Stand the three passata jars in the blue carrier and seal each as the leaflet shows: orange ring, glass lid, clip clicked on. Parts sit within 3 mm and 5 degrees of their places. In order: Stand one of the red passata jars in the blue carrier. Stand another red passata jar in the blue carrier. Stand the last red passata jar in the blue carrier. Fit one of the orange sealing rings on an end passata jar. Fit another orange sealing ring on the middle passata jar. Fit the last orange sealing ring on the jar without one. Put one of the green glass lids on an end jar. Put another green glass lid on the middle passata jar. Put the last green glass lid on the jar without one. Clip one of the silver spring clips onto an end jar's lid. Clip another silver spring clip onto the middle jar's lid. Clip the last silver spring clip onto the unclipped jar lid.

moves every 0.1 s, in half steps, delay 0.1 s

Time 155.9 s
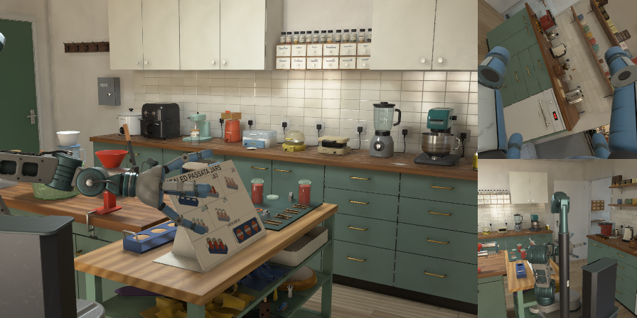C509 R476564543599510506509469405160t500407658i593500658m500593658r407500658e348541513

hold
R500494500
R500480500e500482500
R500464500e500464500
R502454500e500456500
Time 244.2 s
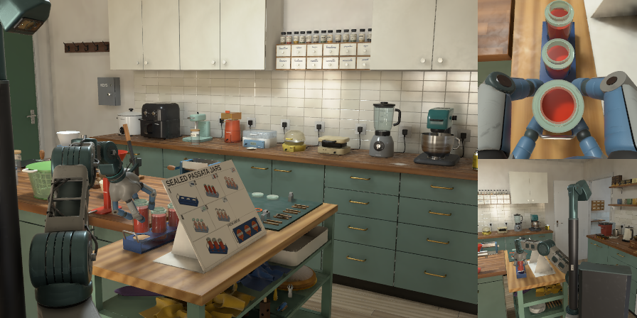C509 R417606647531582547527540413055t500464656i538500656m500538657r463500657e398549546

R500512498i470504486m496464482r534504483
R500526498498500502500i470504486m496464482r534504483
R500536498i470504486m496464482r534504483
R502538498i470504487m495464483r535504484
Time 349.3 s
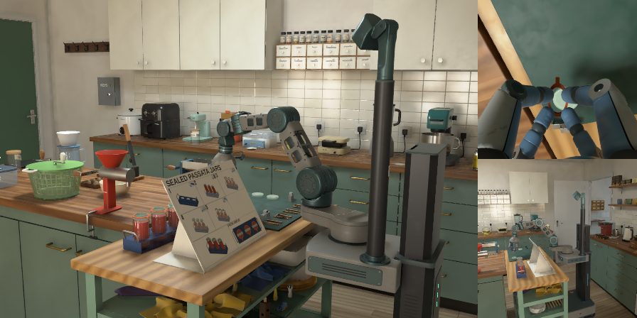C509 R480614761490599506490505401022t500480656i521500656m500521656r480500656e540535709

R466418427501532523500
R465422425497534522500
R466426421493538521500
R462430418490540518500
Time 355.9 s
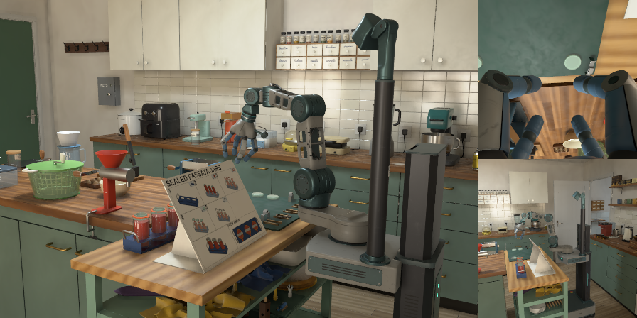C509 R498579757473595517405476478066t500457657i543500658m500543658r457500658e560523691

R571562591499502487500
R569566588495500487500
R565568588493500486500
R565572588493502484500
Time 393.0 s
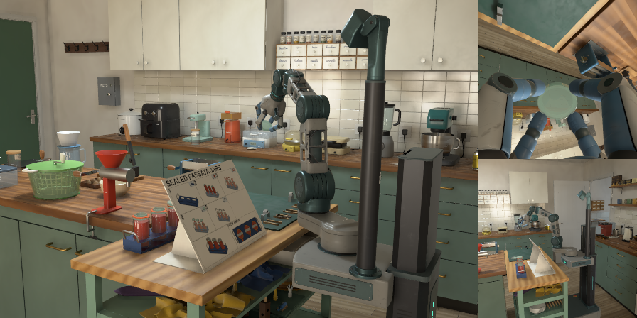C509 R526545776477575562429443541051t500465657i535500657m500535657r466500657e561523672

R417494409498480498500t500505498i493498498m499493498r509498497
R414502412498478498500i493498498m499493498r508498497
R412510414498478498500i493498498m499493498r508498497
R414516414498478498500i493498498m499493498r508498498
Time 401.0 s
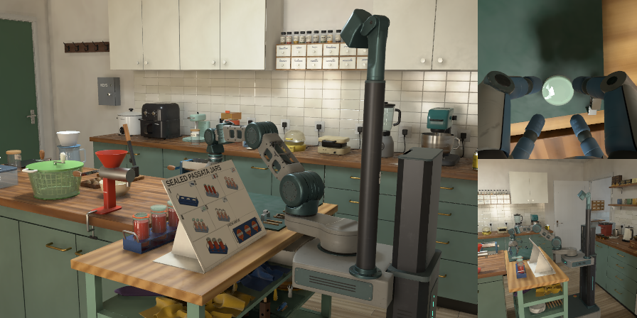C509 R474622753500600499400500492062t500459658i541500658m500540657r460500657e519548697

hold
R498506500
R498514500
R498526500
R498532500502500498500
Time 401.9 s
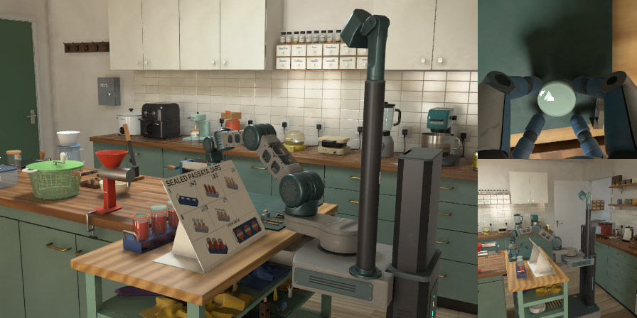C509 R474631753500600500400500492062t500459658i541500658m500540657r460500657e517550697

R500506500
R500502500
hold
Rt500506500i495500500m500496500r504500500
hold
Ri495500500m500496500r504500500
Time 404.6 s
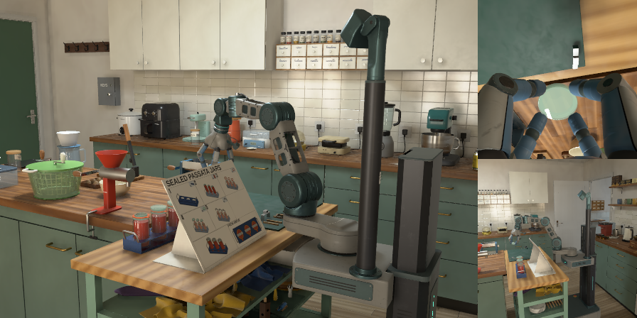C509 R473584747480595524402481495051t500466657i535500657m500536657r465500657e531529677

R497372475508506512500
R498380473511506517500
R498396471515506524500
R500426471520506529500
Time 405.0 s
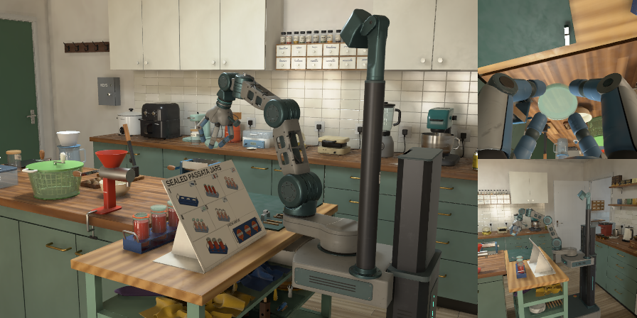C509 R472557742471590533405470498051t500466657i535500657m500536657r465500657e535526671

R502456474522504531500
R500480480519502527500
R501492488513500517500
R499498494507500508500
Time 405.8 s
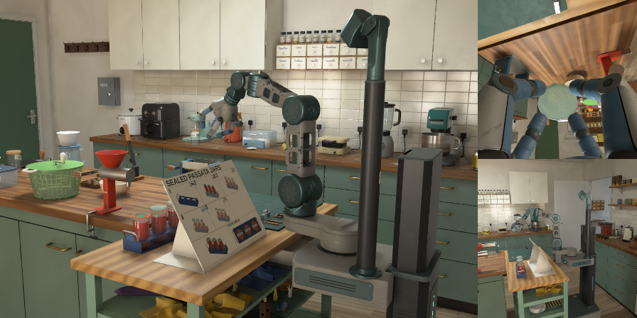C509 R472548736453574548414450494051t500466657i535500657m500536657r465500657e549522655

B490500501
B479500503
B468500505
B458500505
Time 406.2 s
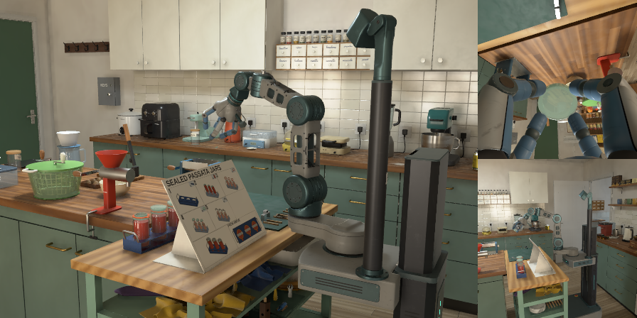C509 R476549732453575547413450493051t500466657i535500657m500536657r465500657e553522652

B450500506
B444500508
B439499509
B436499509
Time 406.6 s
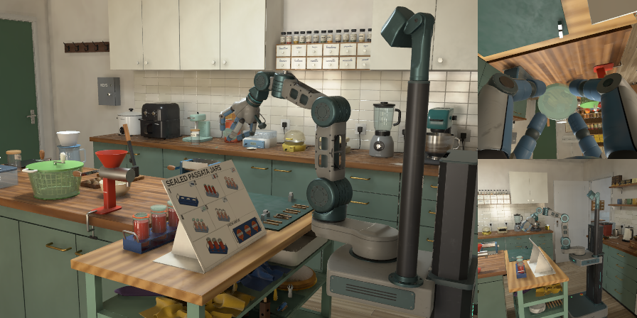C509 R492548721452575547414450492051t500466657i535500657m500536657r465500657e571522641

B436500508
B438500507
B441499509
B446499508
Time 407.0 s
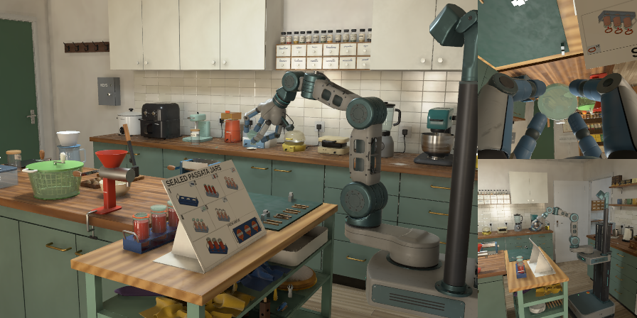C509 R517548702451575545414450489051t500466657i535500657m500536657r465500657e595522627

B453500505
B462500503
B472500504
B483500503
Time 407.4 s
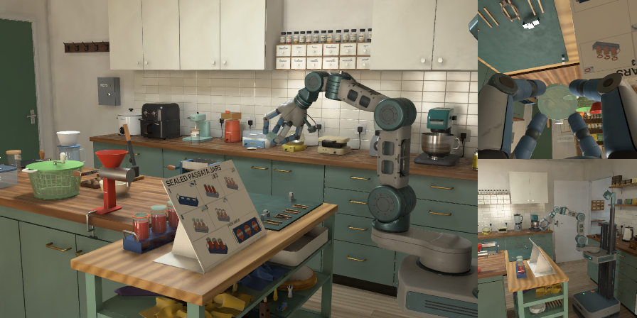C509 R532548691450574544414450487051t500466657i535500657m500536657r465500657e613522616

B494500502
B504500507
B512500519
R496500499 B518500533
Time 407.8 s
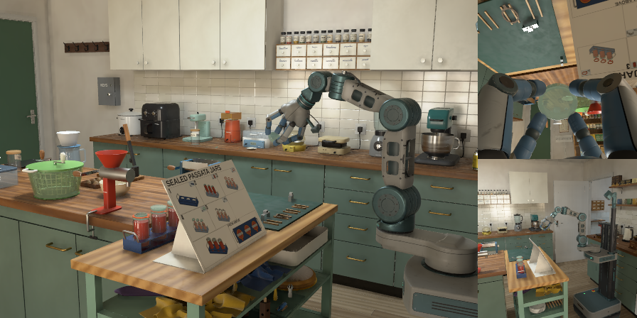C509 R532548688449574543415450486051t500466657i535500657m500536657r465500657e616522614

R497500497 B524501546
B530502556
R497500497 B535502563
B538502567
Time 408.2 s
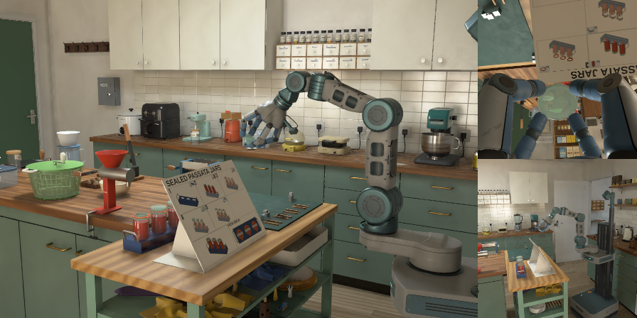C509 R506548671443575535418450473051t500466657i535500657m500536657r465500657e603522611

B541503571
R500500498 B542503574
Rt500504499i492501497m499492497r507501497 B541503573
Ri492501497r507501497 B539503570
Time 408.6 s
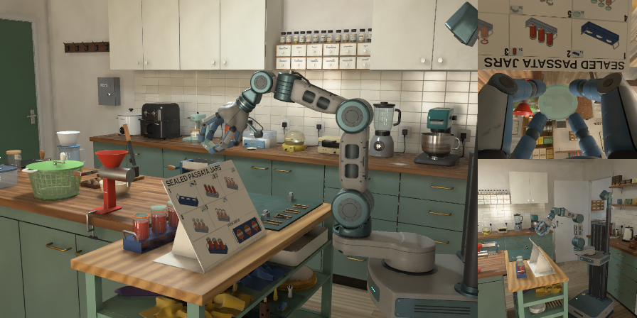C509 R476548644438575524424450458051t500466657i535500657m500536657r465500657e581522603

Ri492501497r507501497 B537502565
Ri492501498m499492498r507501498 B533502558
B528502550
B523501539
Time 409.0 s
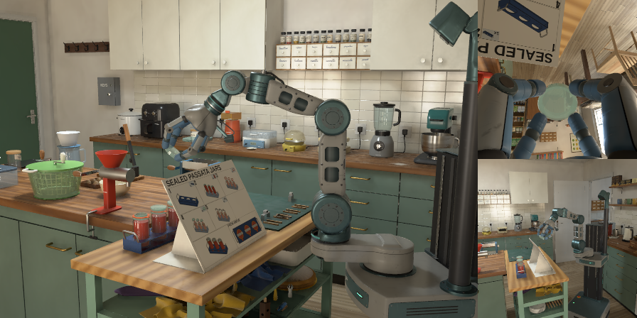C509 R450549606434575509436450442051t500466657i535500657m500535657r465500656e563522591

R502498502 B516501525
B508500514
R503498505
hold
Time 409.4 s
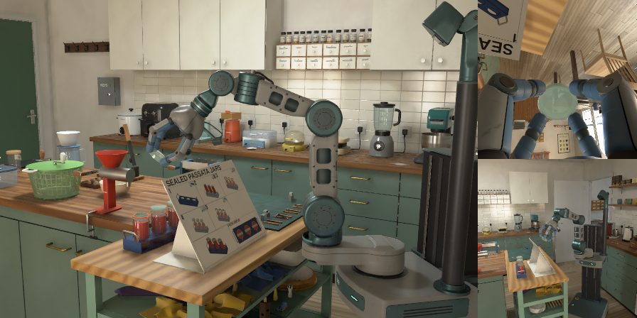C509 R443548593434575505440450438051t500466657i535500657m500535657r465500657e555522584

hold
hold
hold
hold
hold
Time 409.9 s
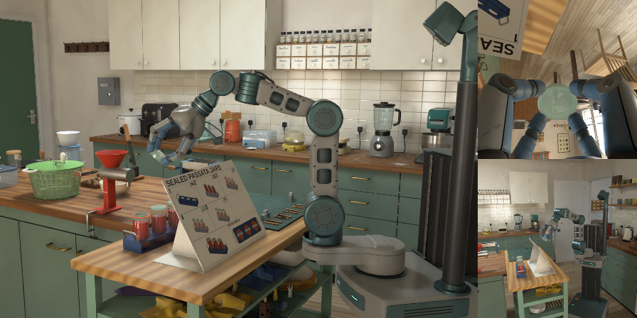C509 R444548594434575505440450438051t500466657i535500657m500535657r465500657e555522585

B501500498
B503500490
B507500478
B511500466
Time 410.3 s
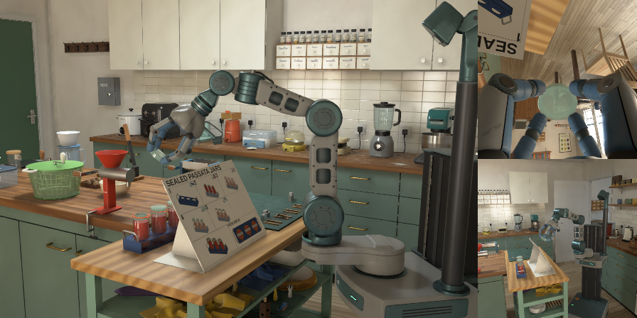C509 R443548597434574506439450439051t500466657i535500657m500535657r465500657e555522585

R497502503 B515499455
R499500504 B518499446
B520499439
B522499433
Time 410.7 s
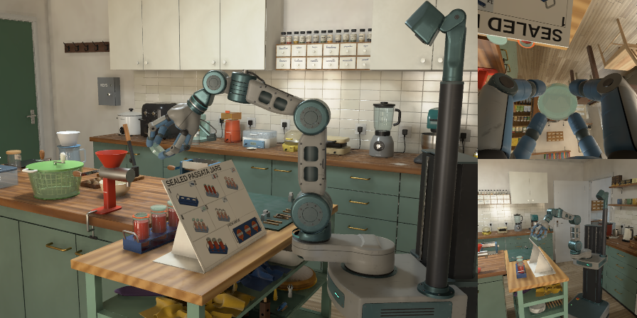C509 R439548621435575515430450448051t500466657i535500657m500535657r465500657e549522592

B524498427
R500500502 B525498424
B525498424
R502500500 B525498426
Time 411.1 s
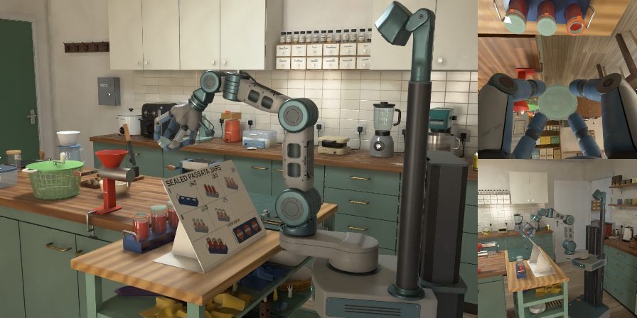C509 R440548658440575530420450465051t500466657i535500657m500535657r465500657e541522605

B524498428
B523498433
B521499440
B518499448
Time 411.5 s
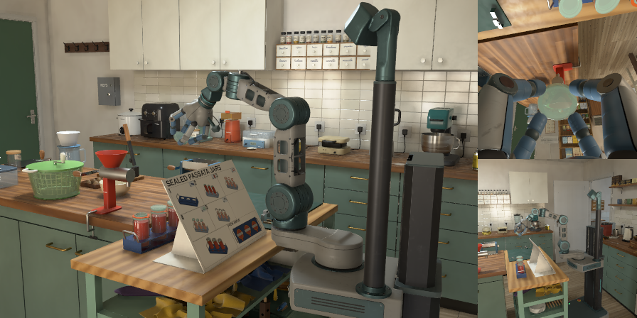C509 R450548694448575542415450484051t500466657i535500657m500535657r465500657e536522620

R500498498 B514499456
R500498498 B511499466
B507499479
B504499490
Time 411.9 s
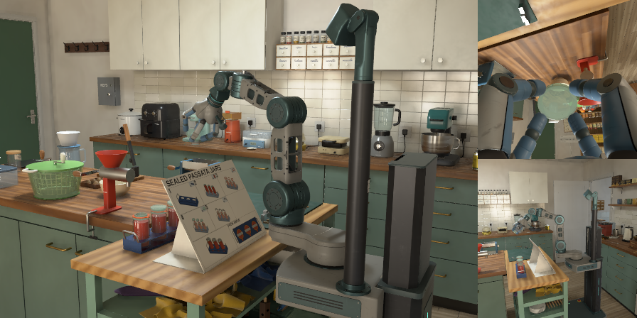C509 R458548712454575548414450494051t500466657i535500657m500535657r465500657e535522630

R499498496
hold
hold
hold
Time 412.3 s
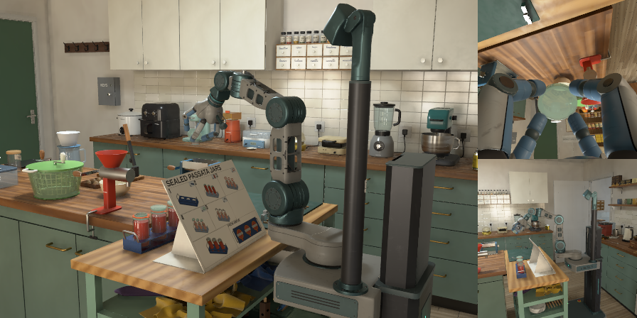C509 R458548713454575548413450495051t500466657i535500657m500535657r465500657e534522631

R492500488 B500500500
R483500472498498498500
R468502448497494495500
R453508431495490495500
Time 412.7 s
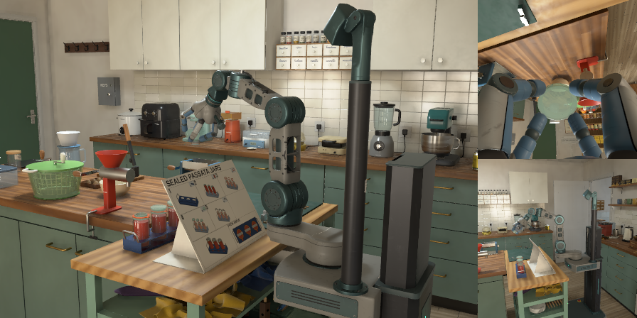C509 R456548709454575547413451494051t500466657i535500657m500535657r465500657e533522629

R440524418495488495500
R429540411495488495500
R426554415495488497500
R427566419493486494500
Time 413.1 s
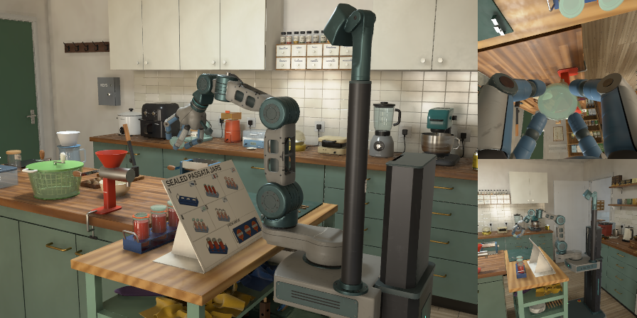C509 R442555691453579540412454488051t500466657i535500657m500535657r465500657e529522624

R434572425491486492500
R438574425490488488500
R444572425486488481500
R453570424482490472500
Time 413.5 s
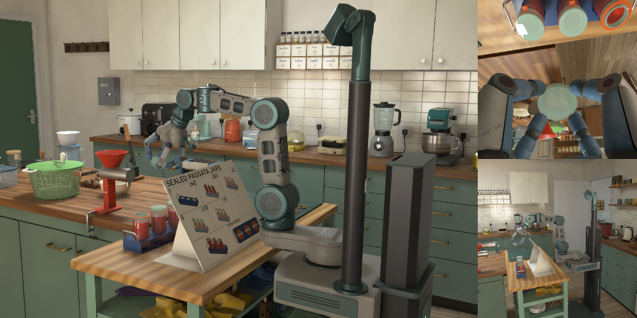C509 R428570675456585530410460483051t500466657i535500657m500535657r465500657e521523621

R462566429478492467500
R470562430477492462500
R475560433477494462500
R478562438477494462500
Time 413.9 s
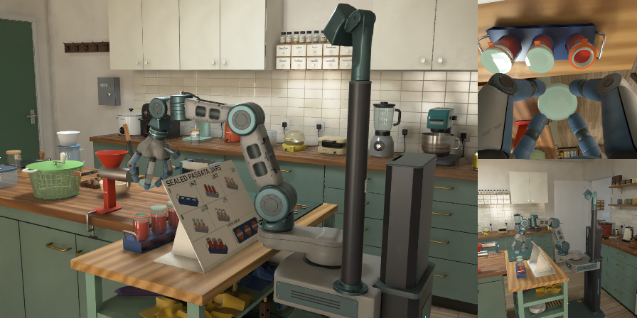C509 R421585659479597514403481482051t500466657i535500657m500535657r465500657e504527623

R485562448482496470500
R488560461487496477500
R493546474490498488500
R495534487495500495500
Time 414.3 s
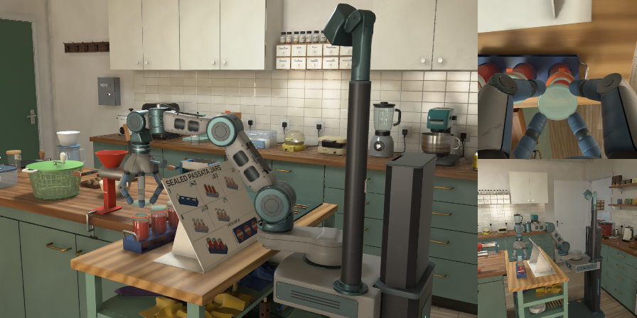C509 R418597649498600502402498481051t500466657i535500657m500535657r465500657e488535625

R498516498
hold
hold
hold
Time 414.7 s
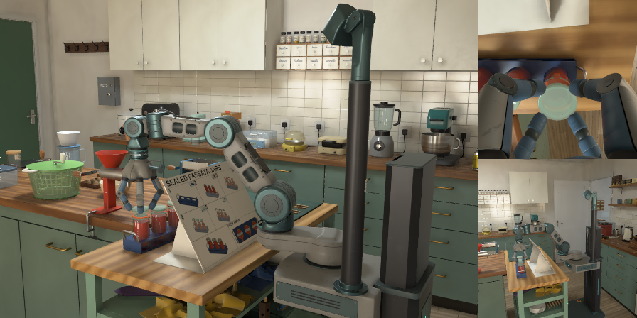C509 R417601647500600500402500481051t500466657i535500657m500535657r465500657e486537626

R500500500
R500502500
R500506500
R500512502
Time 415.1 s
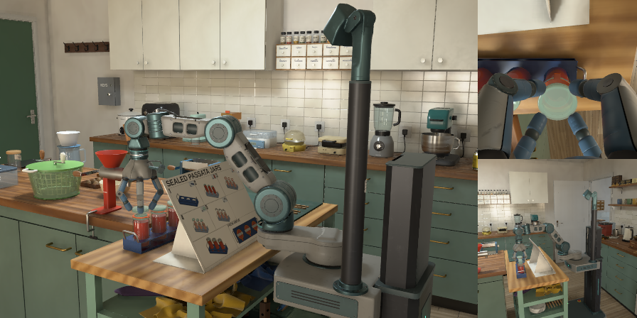C509 R417602647500600500402500481051t500466657i535500657m500535657r465500657e486537626

R500518502
R500518500
R500512500
R500506500
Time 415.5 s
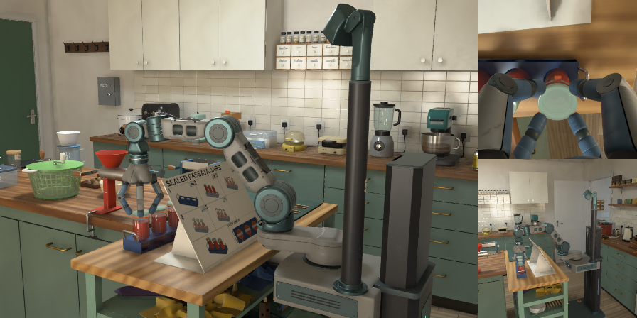C509 R417605647500600500402500481051t500466657i535500657m500535657r465500657e486537626

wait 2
Rt500503500i494500498m499494498r505500499
Rt500501500i498500500m500498500r502500500
Rt500499500i501500500m500501500r499500500
Rt500497500i503500500m500503500r497500500
Rt500495500i505500500m500505500r495500500
Rt500494500i506500500m500506500r494500500
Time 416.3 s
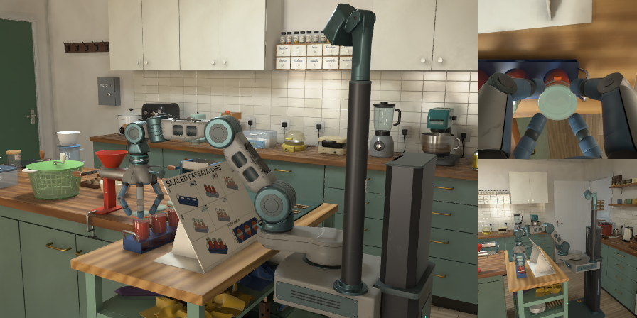C509 R417606647500600500402500481055t500463658i537500658m500537657r463500657e486537626

Rm500504500r496500500
Ri502500500
hold
hold
R500482500
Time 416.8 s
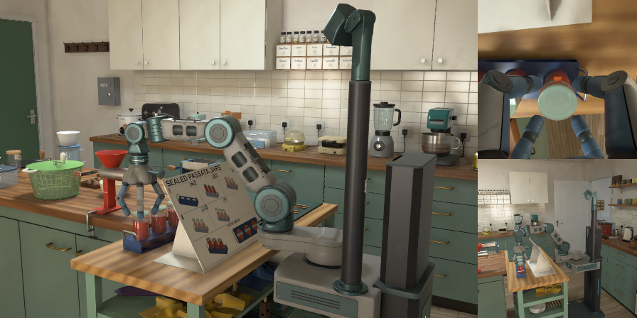C509 R417606647500600500402500481065t500458658i542500658m500542657r458500657e486537626

R502460500t500506500i493500500m500494500r505500501
R507432497t500512500i487500500m500488500r511500501
R515412495t500512500i487500500r511500500
R539404492t500505500i494500500m500490500r507500500
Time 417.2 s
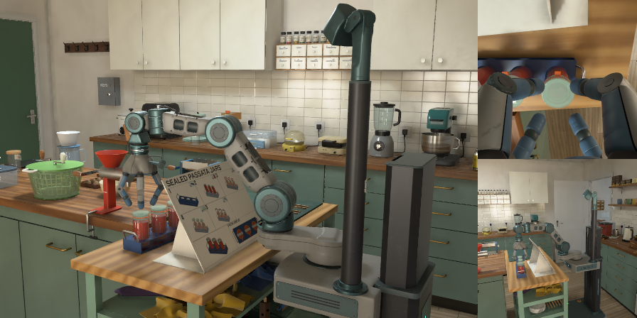C509 R418595647500600500402500481050t500466658i534500658m500535657r464500658e487537626

R564406489502500502500t500505500i495500500m500495500r506500500
R579408496506502509500t500502499i497500499m500498499r503500499
R581412511509506516500t500506498i492500497m500495498r507500497
R577416525511508523500t500502499i497500499m500497499r503500499
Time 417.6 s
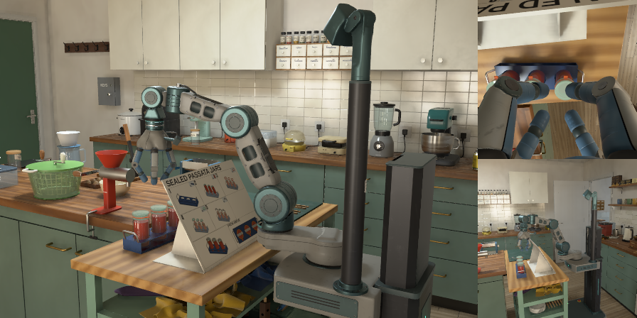C509 R431575646494600503402495482038t500472657i528500657m500528657r471500657e499529623

R570420535515510528500t500504499i493500498m500493498r507500498
R567426541514512530500
R568432545514514530500t500497501i503500501m500503501r497500501
R577440553515516528500t500497502m500504502r496500502
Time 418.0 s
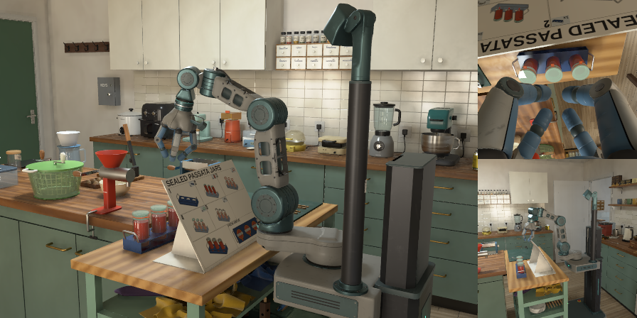C509 R446558654474595515404476488028t500476656i521500655m500522655r477500655e519523616

R585450553513516525500m500505502
R595466551510518521500i503500501
R605482553509520514500
R606500547506520509500
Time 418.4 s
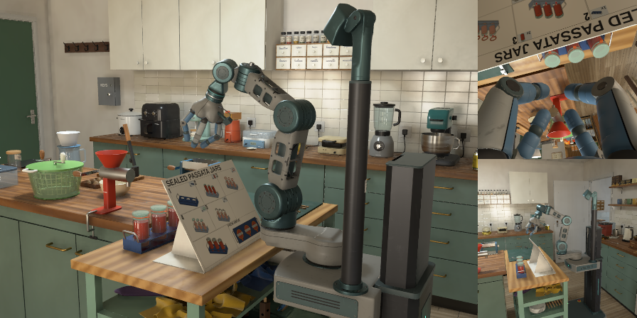C509 R465548665460587528409459497036t500472658i527500657m500527657r473500657e539524611

R607514543501520504500
R608530552498520498500
R602540557495520495500
R588550558491518492500
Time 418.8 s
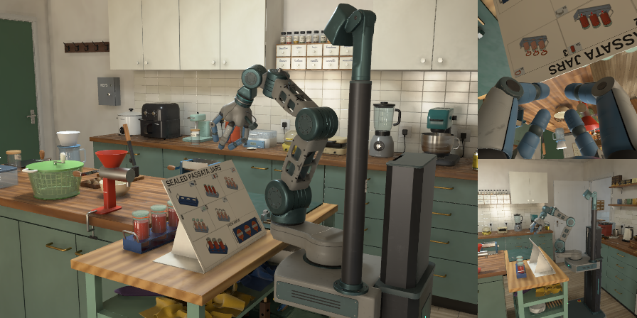C509 R488553676463586535410457510036t500472658i527500657m500527657r473500657e554529608

R582558567488516489500
R570566572484514486500
R562568573483514484500
R553572577481512484500e460478545
